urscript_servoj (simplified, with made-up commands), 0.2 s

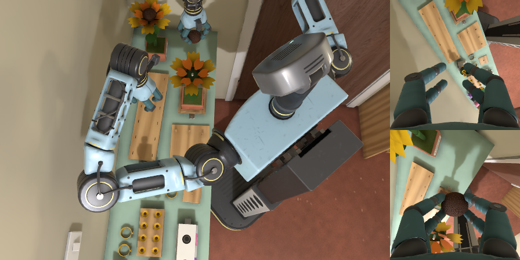R joints 107 23 -104 86 -71 85 -15, 488 -60 273, -6 2 -100, -25 -97 0, 32, tips 19 -24 130, 19 24 131, -19 25 131, -19 -26 131. L joints 126 68 -89 123 121 -110 78, 336 249 417, 0 0 -100, -95 -30 0, 30, tips 19 23 131, 19 -23 131, -19 -23 131, -19 23 131. Torso joints 759. Base. Camera -39 364 1284, 23 -19 -95, -63 -78 0
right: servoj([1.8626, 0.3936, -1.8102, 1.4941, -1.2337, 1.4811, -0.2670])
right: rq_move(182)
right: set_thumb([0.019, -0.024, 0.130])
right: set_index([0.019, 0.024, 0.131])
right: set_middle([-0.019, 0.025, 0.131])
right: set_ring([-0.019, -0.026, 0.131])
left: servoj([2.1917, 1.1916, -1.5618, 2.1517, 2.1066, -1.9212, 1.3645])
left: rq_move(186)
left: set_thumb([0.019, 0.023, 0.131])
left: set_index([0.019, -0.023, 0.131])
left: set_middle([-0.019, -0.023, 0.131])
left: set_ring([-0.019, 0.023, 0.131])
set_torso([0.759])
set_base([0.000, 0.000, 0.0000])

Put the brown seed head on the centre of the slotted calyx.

right: servoj([1.9024, 0.3686, -1.7181, 1.5228, -1.2142, 1.6078, -0.7127])
right: rq_move(216)
right: set_thumb([0.019, -0.018, 0.128])
right: set_index([0.019, 0.012, 0.127])
right: set_middle([-0.019, 0.011, 0.127])
right: set_ring([-0.019, -0.012, 0.127])
left: rq_move(187)
left: set_middle([-0.019, -0.022, 0.131])
set_base([0.000, 0.000, 0.0002])
